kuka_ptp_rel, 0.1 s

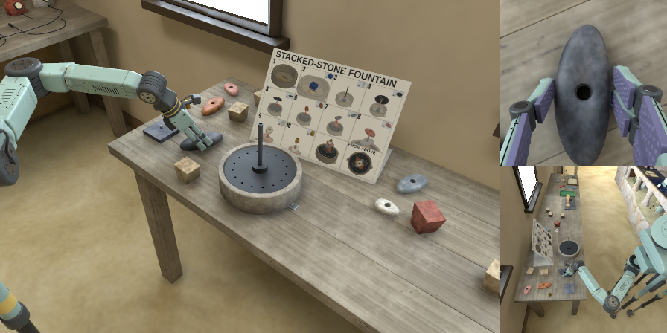R joints -54 92 90 116 108 66 -42, 776 -79 30, 46 -20 -87, -41 -91 -1, 58. Torso joints 618. Base. Camera 123 -852 785, 57 49 -66, 65 -76 0

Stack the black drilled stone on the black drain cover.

PTP_REL {A1 -0.06, A2 0.84, A3 -1.23, A4 0.04, A5 -1.35, A6 0.67, A7 0.24}
GRIP(48.1)
